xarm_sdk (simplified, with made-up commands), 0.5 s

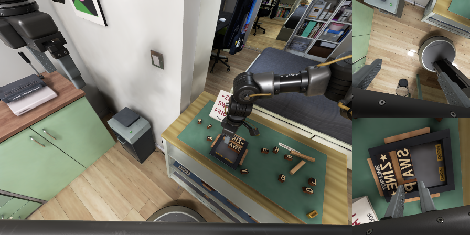R 474 -242 66, -6 -8 -100, -80 60 0, 25. L 410 270 450, 0 0 -100, -52 -86 0, 110. Camera 127 1 635, 64 1 -77, 1 -100 0
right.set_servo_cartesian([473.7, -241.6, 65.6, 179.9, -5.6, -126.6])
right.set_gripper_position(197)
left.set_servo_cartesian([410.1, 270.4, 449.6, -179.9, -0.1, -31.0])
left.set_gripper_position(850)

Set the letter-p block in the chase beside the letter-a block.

right.set_servo_cartesian([474.3, -242.3, 57.7, 179.8, -5.5, -126.8])
right.set_gripper_position(104)
left.set_servo_cartesian([409.7, 270.4, 449.2, -179.9, -0.1, -31.0])
